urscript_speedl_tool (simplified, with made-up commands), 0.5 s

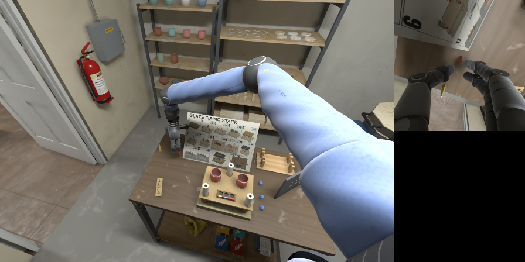R -127 808 726, 1 100 -1, 12 -1 -99, 20, tips 0 -22 177, 15 20 178, -15 21 179. Base. Camera 906, 0 69 73, 100 0 0

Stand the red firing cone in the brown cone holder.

speedl(in_tool([-0.003, 0.008, 0.097, 0.01, -0.02, -0.02]), a=5)
rq_move(222)
set_thumb([0.000, 0.000, 0.000])
set_index([0.000, 0.000, 0.000])
set_middle([0.000, 0.000, 0.000])
set_base([0.000, 0.000, 0.000])
